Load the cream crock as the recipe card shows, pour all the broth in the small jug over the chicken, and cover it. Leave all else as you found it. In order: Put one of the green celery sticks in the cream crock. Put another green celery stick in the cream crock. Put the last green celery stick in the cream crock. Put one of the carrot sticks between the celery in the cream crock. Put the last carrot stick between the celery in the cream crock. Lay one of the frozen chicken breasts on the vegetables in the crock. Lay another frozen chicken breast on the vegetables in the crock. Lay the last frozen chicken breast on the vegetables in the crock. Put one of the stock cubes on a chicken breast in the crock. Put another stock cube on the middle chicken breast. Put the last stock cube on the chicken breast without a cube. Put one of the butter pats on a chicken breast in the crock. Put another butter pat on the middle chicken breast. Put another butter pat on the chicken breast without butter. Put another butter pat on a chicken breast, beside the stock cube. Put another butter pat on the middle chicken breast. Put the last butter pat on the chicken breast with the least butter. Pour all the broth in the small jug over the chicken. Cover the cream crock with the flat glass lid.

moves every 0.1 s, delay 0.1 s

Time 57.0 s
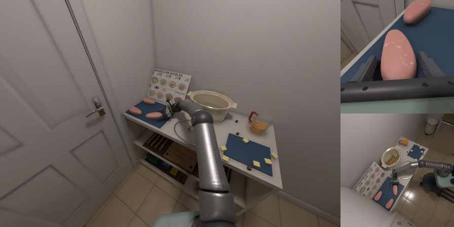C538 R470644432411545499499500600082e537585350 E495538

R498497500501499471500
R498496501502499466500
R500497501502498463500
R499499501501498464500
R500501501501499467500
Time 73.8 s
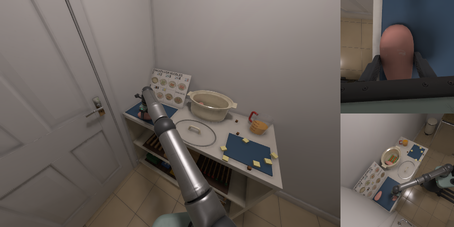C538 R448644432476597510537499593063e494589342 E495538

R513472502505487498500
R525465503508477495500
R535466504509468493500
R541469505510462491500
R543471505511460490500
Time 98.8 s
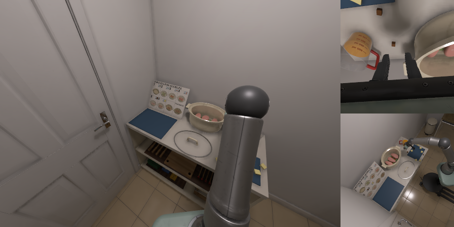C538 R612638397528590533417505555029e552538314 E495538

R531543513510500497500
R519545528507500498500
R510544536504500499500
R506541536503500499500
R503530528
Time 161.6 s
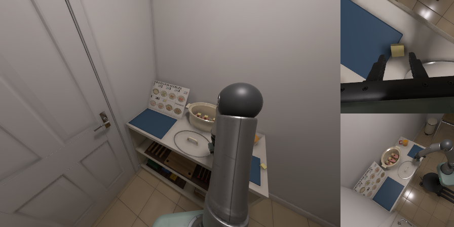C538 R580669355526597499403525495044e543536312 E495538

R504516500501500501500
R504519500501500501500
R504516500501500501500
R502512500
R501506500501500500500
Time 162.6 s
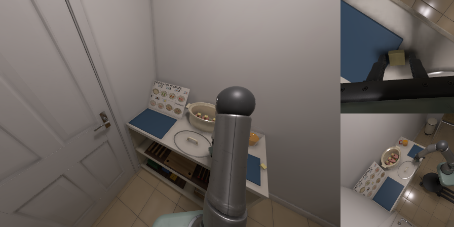C538 R582678355524597501403524495042e545541319 E495538

R500500500500500500497
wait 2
R500491501
R499480504501501500500
R497469514502504501500
R495461527503507502500
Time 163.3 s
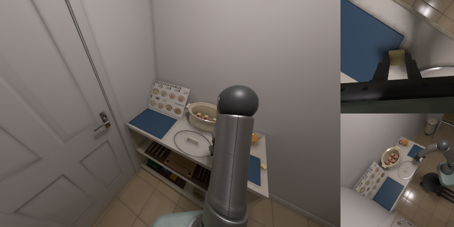C538 R582675356524597501403524496029e545539316 E495538

R493457537504510503500
R491457543505511504500
R491458546505512504500
R492459547505512504500
R492462550505512505500
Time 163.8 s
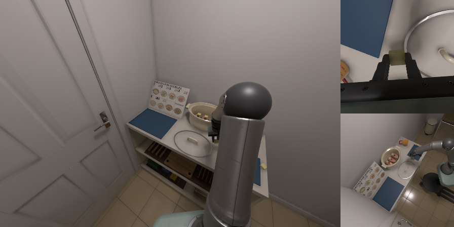C538 R578651377519598505403518516029e544534309 E495538

R493467554505512505500
R495475558505511504500
R496483560504511504500
R499492562504510504500
R501499563504509503500
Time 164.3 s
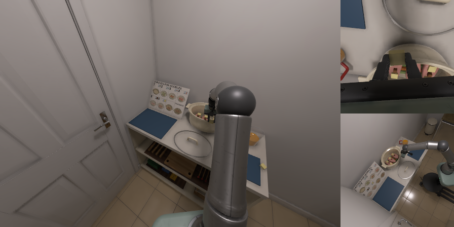C538 R574634407512599509408508539029e545542321 E495538

R502506560504508503500
R503511554503506502500
R504510540502504501500
R503507526502503501500
R502503512
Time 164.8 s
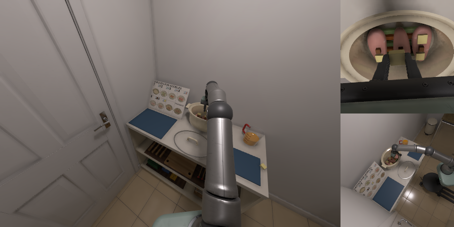C538 R575637437509599512414501551029e549570342 E495538

hold
hold
R500499500
R500501500
R500506500
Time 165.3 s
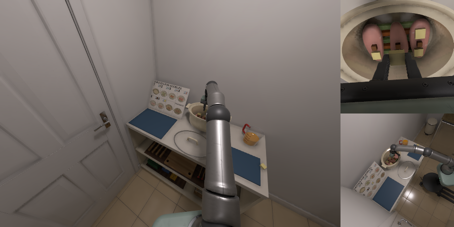C538 R576638440508599513415500553029e550574344 E495538

R500514500
R500526500
R500535500
R500540501
R500539501
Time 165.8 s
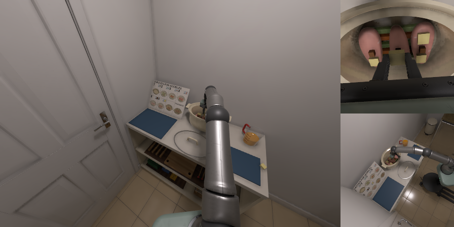C538 R576649440508599513415500553029e550576345 E495538

R500530500
R500521500
R500514500
R500511500500500500510
R500506500500500500509
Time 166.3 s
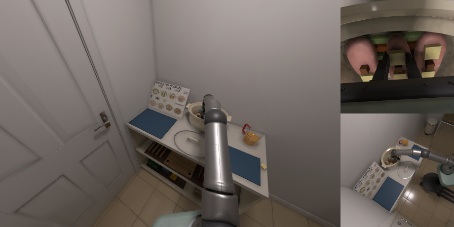C538 R576664440508599513415500553029e550582348 E495538

hold
hold
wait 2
R500491500
R500480500
R500464500
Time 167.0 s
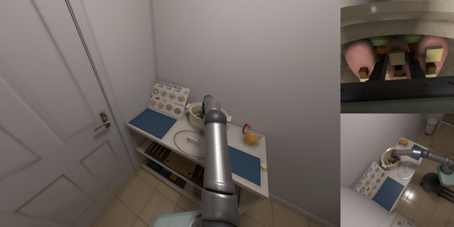C538 R576664440508599513415500553038e550582348 E495538

R502452498
R508446490500497501500
R516449480499494501500
R525460468498491501500
R532474460498488502506
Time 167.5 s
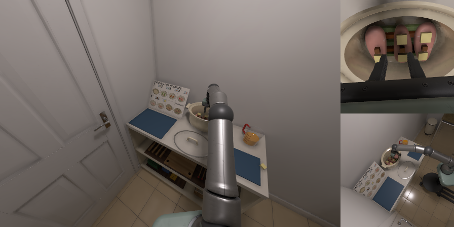C538 R579639436507599513413500549038e552569341 E495538

R537484454498486503500
R538493453499485503500
R537503453499485502500
R537512454499486502500
R536520455499487502500e527490476
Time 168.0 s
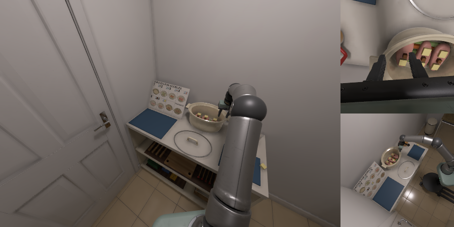C538 R599632411500599512403497524044e563551324 E495538

R536524456499487502500
R535525456499486503500
R534524457500486503500
R536524456500487502500
R535525456500487502500
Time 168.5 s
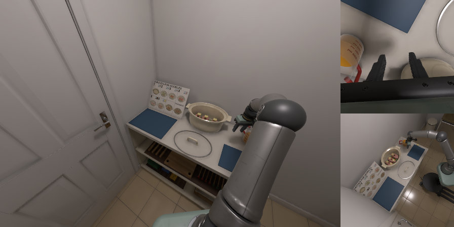C538 R619645386492599510400492498044e578548312 E495538

R535525456500487503500
R535525456501487503500
R535525456501487502500
R534525456501487502500
R534523459501487502500
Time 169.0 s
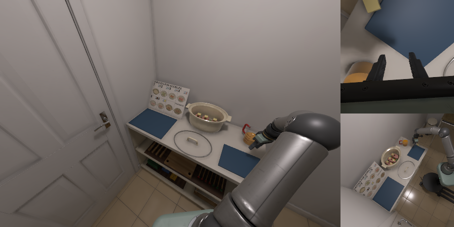C538 R639659361485598508405488473044e594553301 E495538

R531522462501488502500
R522516472501492502500
R514510482501495501500
R507504492
hold
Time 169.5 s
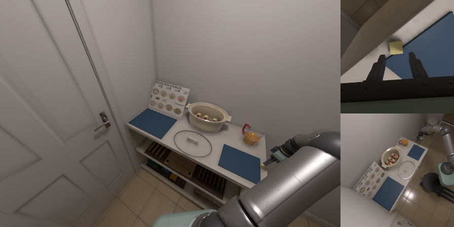C538 R653669343480598508412485455044e606560293 E495538

hold
R499505500
R498511501
R497516502
R496518502500499499500
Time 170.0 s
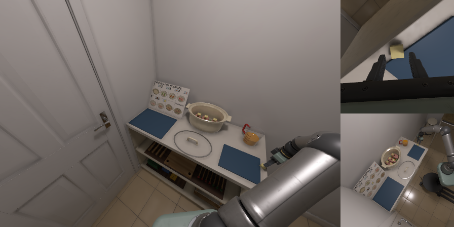C538 R653671343480598507412485455044e607562293 E495538

R496517501
R497512501
R499506501
R499502500
hold
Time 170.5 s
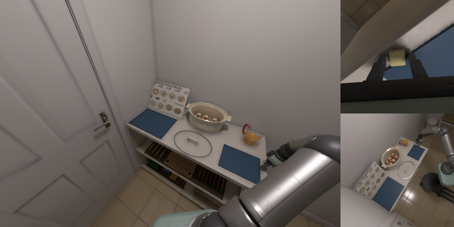C538 R651679344481598507412486454044e608565295 E495538

R500500500500500500483
hold
hold
R500500500500500500497
hold
R500500500500500500497
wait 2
R500492501
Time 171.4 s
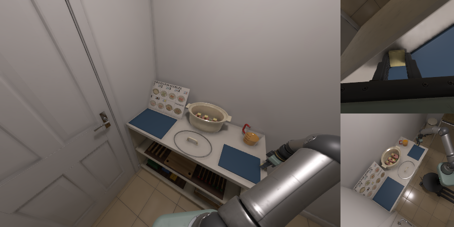C538 R651679343481598507412486454029e608565295 E495538

R498483503500501500500
R491474512499504499500
R484469523498507499500
R478468533497511498500
R474470539496513498500
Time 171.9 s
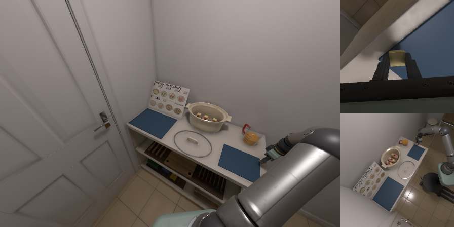C538 R647668349482598507410486459029e602558297 E495538

R471471542496514498500
R471472542496514497500
R471472541496514497500
R471472541497514497500
R472471541497514497500
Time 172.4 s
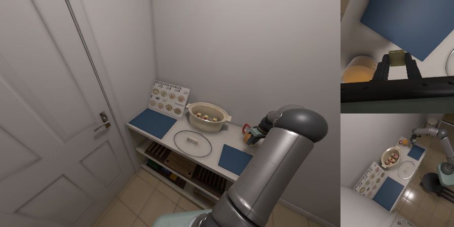C538 R632652372489599503402489486029e587552309 E495538

R471471542497514497500
R471473543497515497500
R471475543498515497500
R469481544498515497500
R468486546498515496500
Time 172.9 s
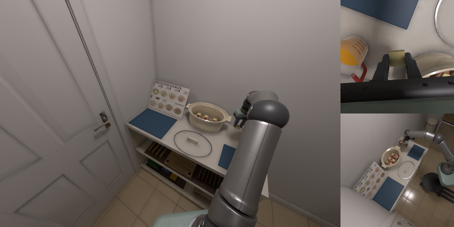C538 R616636395495600500401495514029e573553321 E495538

R468495547498516496500
R468502546498516496500
R470508544499515496500
R473512540499514497500
R481511529500510498500
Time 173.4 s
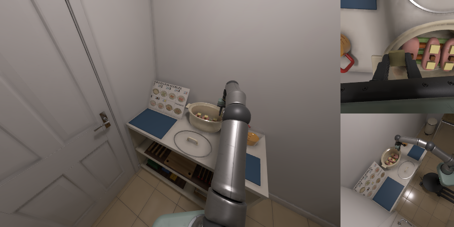C538 R598634421502600497410504543029e563570339 E495538

R488509518500506498500
R495503507
hold
R501500500
hold
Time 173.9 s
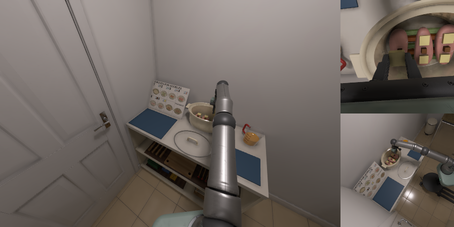C538 R592638430505600496415506553029e561586347 E495538

R500501500
R500506500
R500513500
R501525500499500500500
R501535500498500501500
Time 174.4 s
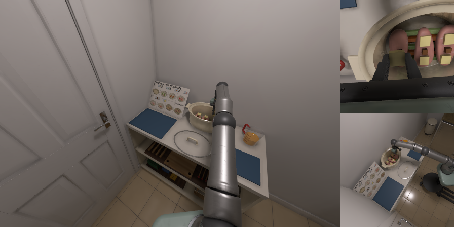C538 R592640430505600496415506552029e561585347 E495538

R501541500498500501500
R500540500498500501500
R500531500
R500522501
R500514500
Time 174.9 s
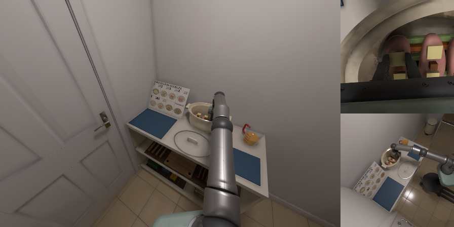C538 R592661430503600492415507552029e562595349 E495538

R500511500500500500509
R500506500
hold
R500499500
hold
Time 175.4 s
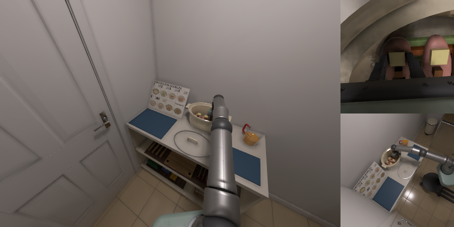C538 R592666430503600492415507552038e562596349 E495538

hold
hold
R500492500
R500481500
R500464500501500499500
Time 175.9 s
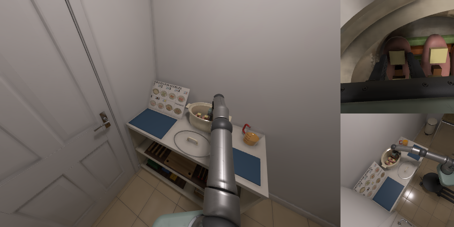C538 R592663430503600492415507552038e562596349 E495538

R500452498502500499500
R499445491502498498500
R498448482501495497500
R497457472500491495500
R497466462499488493540
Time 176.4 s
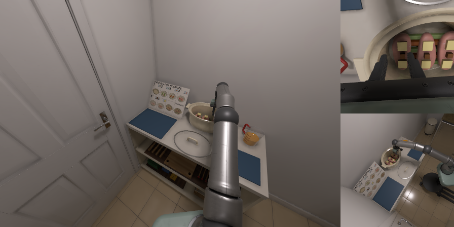C538 R592637424508600495413509548038e559576343 E495538

R500471454498481489540
R504475451495474485540
R511483458491468482539
R518490468487465480500
R521495475484465479500
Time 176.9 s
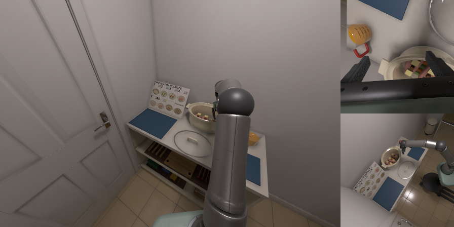C538 R595624401536593497407536501110e547544322 E495538

R522497479481466478500
R522499481478468478500
R522499482476470478500
R523503484474473478500
R525508487472475478500e493507510
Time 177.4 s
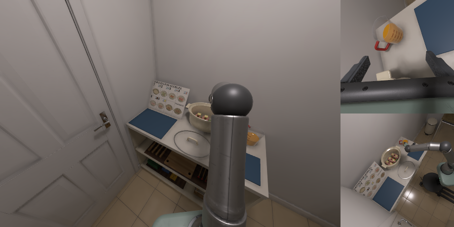C538 R607622389572569498448552433110e540538316 E495538

R528519493469478478500e495517522
R530529498469481478500
R530540506473486481500
R529547512479490485500
R525548517485493490500
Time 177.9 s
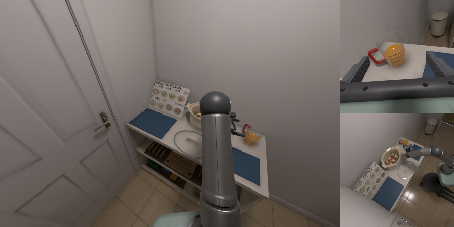C538 R623638388593536499493515401110e537550330 E495538

R520545518490496493500
R515533513494498495500
R509521508497499498500
R504509504499499499500
hold
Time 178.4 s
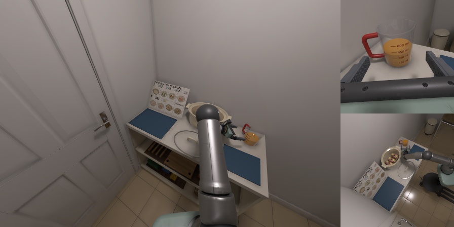C538 R631656395597526500500500400110e540573345 E495538

R500500500500500500500
hold
R501500500
R507502500
R516504500
R527508500500501500500
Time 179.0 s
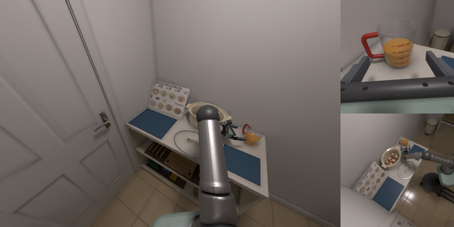C538 R634657395597526500500500400110e541575346 E495538

R535510500
R535510500
R531508500
R529508500
R529508500
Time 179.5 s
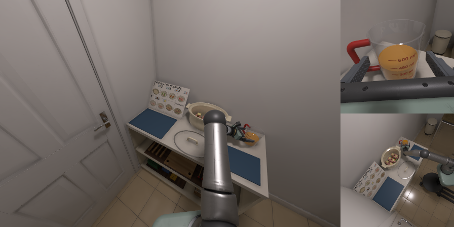C538 R650662395597526499499500400110e551583348 E495538

R524507500
R517504500
R509502500
hold
hold
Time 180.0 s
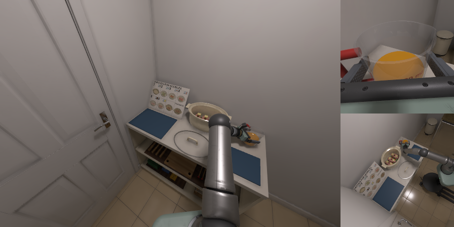C538 R661665395597525499499500400110e558588348 E495538

R500500500500500500482
R500500500e504498498
Re504498498
hold
hold
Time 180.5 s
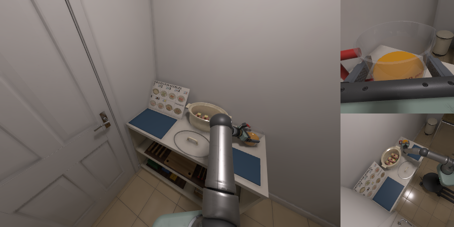C538 R661664395597525499499500400100e559588348 E495538

hold
R500499500
R500496500
R499491501
R498484501
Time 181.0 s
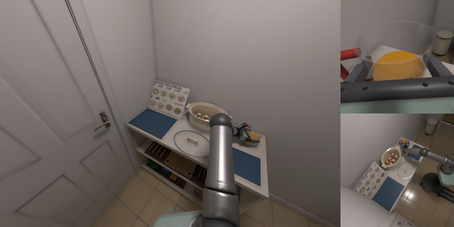C538 R661664395597526499499500400100e559587348 E495538

R496478502
R493470504500499500500
R490463506500498500500
R488459508501498499500
R485458509501498499500
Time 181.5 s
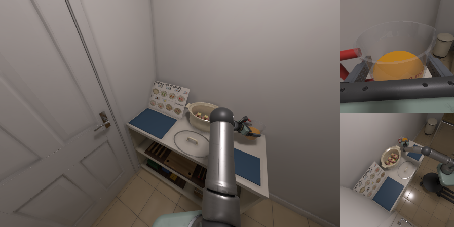C538 R657648398597526501501500400100e556577345 E495538

R482457511500498500500
R478460513500497500500
R475465515500496500500
R470472519500495499500
R466479522500495499500
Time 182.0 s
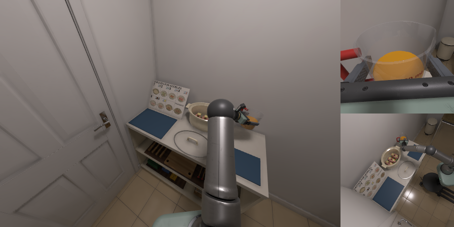C538 R646627405596526507507500400100e548563338 E495538

R462488524500494500500
R460493525500494500500
R459497526500494500500
R458499527500493500500
R458499526501493499500
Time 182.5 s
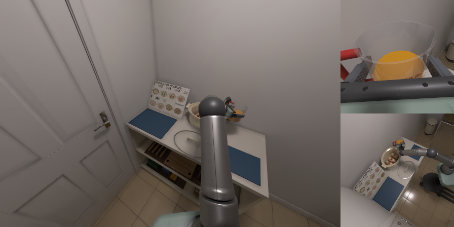C538 R626623417595526517517500402100e539560337 E495538

R459499525501494499500
R458499526500494500500
R458499526500493500500e489504503
R458498526500493500500
R459499526500493500500
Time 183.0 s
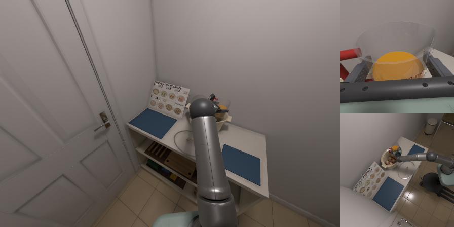C538 R600623434592526530531500405100e530562339 E495538

R460500525500494500500
R462499523501494500500
R467499520500494500500
R472498517500495499500
R480499513
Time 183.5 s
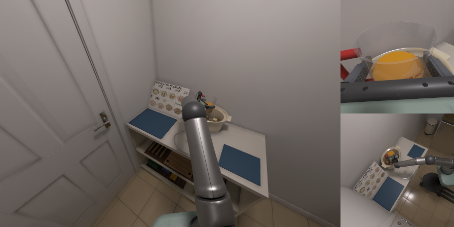C538 R580623447588526540542500409100e524567341 E495538

R486499508501498500500
R492498505
R496498502500499500500
hold
hold
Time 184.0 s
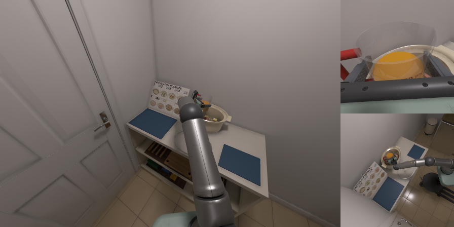C538 R574623450587526543544500410100e521570343 E495538

hold
hold
R499504501503500502500
R497509503506500505500
R496516505511500508500
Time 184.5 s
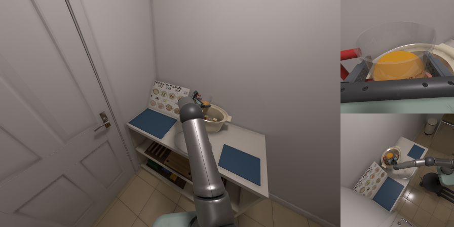C538 R574624451586526544544504410100e521570343 E495538

R495520506515500510500
R495519506516500512500
R495513506517500513500
R497509504517500512500
R496507504516500512500
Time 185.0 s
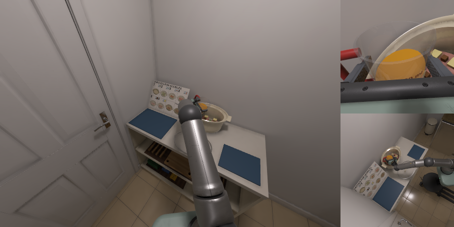C538 R571634454580530552540539417100e521573344 E495538

R496502503515500511500
R498499502514500510500
R498497502512500509500
R499496501511500508500
R499495501511500508500e502494497
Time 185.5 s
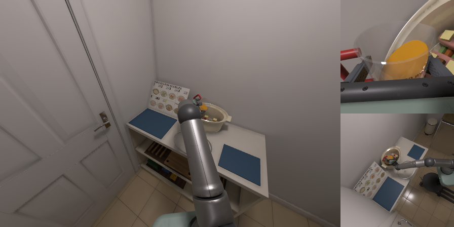C538 R570635456574531560529566431100e520571343 E495538

R499495501510500508500
R500495501510500507500
R499496500509500506500
R499497500507500505500
R500497500505500503500
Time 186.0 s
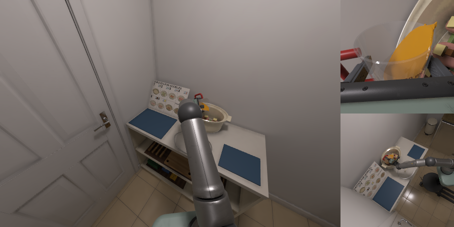C538 R570633456570529566519581445100e520568341 E495538

R500498499503500502500
R500499499502500502500
R500499499503500502500
R500499499503500502500
R500499500503500501500
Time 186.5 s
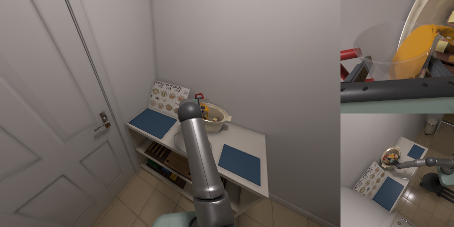C538 R570633456568528568515585450100e519567341 E495538

R501498499503501502500
R500499499503500502500
R501498499503500502500
R501499499503500502500
R501499499503500502500
